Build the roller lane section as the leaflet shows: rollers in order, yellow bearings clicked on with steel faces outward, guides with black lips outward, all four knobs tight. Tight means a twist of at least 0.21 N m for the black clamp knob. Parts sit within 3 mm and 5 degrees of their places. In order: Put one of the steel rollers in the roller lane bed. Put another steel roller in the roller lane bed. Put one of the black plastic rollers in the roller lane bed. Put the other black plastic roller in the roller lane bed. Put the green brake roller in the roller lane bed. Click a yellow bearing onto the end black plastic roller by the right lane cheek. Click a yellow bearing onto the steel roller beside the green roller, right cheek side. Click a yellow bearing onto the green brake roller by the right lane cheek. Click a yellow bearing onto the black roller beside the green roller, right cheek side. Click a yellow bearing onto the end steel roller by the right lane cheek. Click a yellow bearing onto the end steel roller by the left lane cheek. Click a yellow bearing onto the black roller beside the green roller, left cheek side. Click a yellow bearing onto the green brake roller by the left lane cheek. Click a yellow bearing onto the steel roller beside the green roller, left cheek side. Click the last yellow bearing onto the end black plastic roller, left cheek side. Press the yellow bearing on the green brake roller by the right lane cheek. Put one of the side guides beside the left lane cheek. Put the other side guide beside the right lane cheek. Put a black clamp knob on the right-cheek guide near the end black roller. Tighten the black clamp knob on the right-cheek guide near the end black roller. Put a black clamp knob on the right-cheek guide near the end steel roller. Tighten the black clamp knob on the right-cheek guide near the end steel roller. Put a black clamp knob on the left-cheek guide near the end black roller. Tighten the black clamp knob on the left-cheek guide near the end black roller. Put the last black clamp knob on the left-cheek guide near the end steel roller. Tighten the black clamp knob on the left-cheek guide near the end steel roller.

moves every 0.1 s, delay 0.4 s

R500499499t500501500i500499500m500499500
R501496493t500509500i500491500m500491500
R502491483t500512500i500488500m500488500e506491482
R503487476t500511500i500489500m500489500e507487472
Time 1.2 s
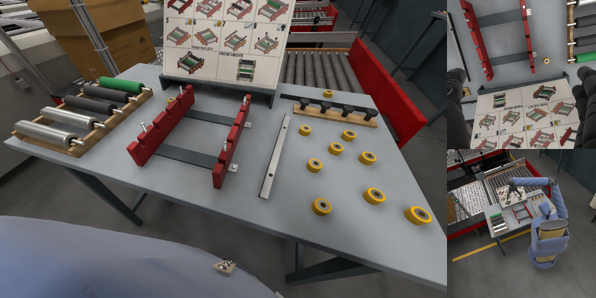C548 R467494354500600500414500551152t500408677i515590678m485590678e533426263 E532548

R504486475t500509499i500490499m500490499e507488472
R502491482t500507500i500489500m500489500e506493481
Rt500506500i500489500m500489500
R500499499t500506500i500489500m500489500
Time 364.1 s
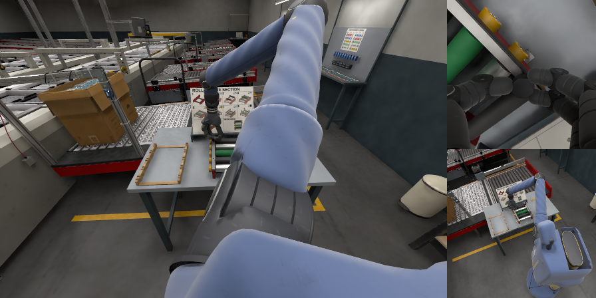C537 R479638461500600500427500568017t500478657i515516659m485520659e555497402 E426537

hold
hold
R501498499500500500500
hold
hold
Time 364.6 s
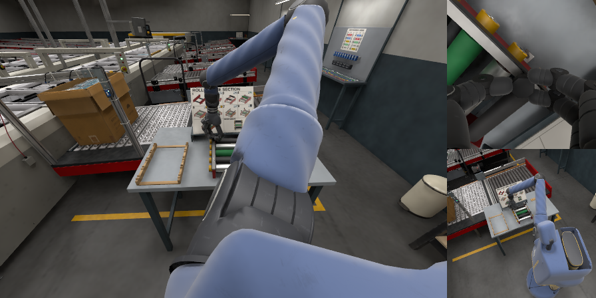C537 R479638462500600500428500569017t500478657i515517659m485519659e555497402 E426537

hold
R499499497500502500500t500514493i500491496m500488495
R497499496500504500500t500506497i500496498m500495498
R497499496t500499500i500501500m500500501
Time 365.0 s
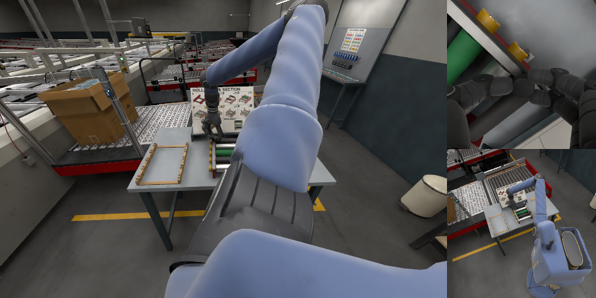C537 R479638462500600500427500569017t500478657i515517659m485520659e555497402 E426537

Rt500498500i500502500m500501500
Rt500497500i500503500m500502500
R499498497t500496500i500504500m500503500
R499497497t500494501i500509500m500507500
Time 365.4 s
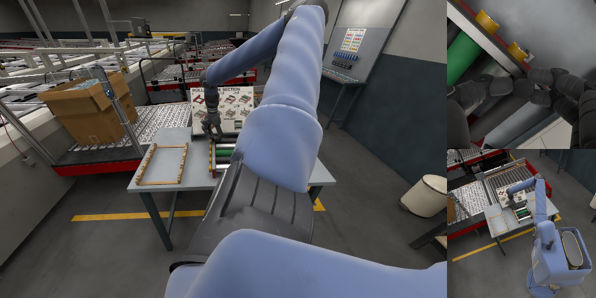C537 R479638461500600500429500570017t500478657i515517659m485520659e555497402 E426537

Rt500494501i500508501m500507501
R501497498t500497501m500507501
Rm500502501
Rt500501500m500499500
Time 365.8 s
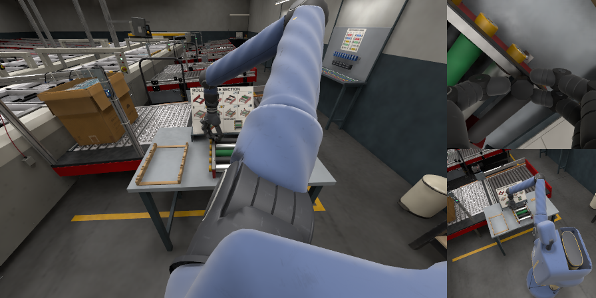C537 R478638461500600500430500571025t500474658i515520659m485524659e555497402 E426537

Ri500501500
hold
hold
R500499499
R500500499
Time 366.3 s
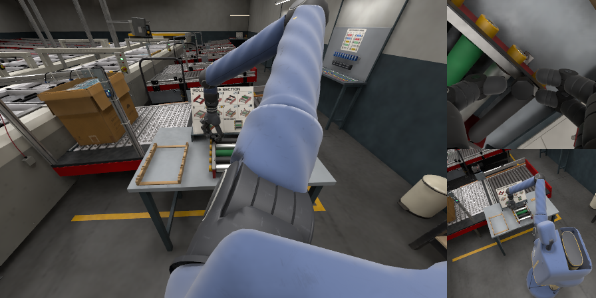C537 R478637461500600500430500571035t500470659i515527660m485529660e555497402 E426537

hold
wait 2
R501486498t500498500i500502500m500502500
R505476500
R525478506500502500500
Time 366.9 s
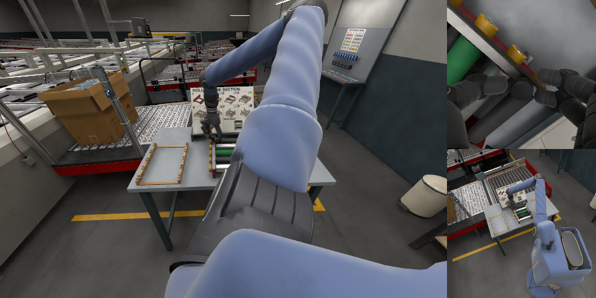C537 R478638461500600500430500571035t500470659i515528660m485528660e555497402 E426537

R547489511500503500500
R559497515500503500500
R561499516500503500500
R562500516500504500500
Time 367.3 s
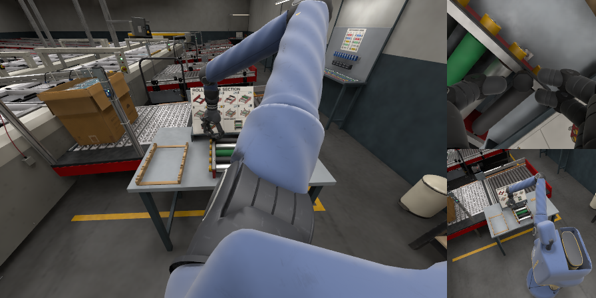C537 R480632461500600500430500571038t500469659i515529660m485530660e556495401 E426537

R561501515500504500500
R561501516501504500500
R562500516501504499500e509500495
R562500515501504499500e507502497
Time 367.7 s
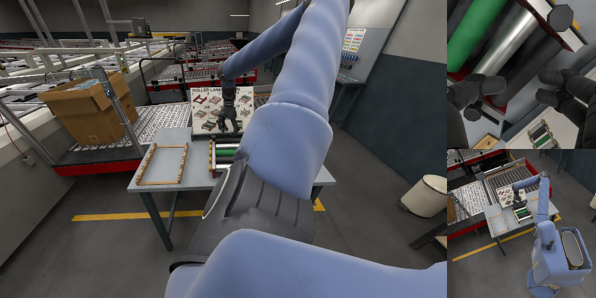C537 R504631469500600499434500575039t500469659i515530660m485530660e564489394 E426537

R560500515500505500500e507505499
R561500516500505500500
R561500516501504499500
R561501516501504499500
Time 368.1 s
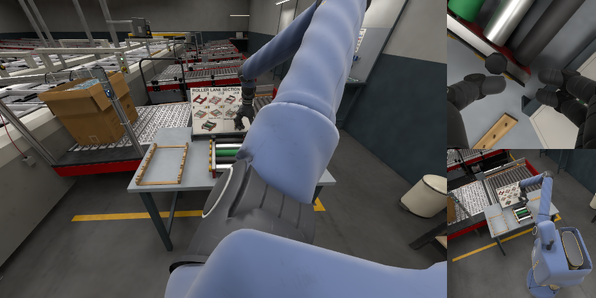C537 R528632475500600500438500578039t500469659i515530660m485530660e571488389 E426537

R561501516501504499500
R560501515501504499500
R560500515501504499500
R560500516501504499500
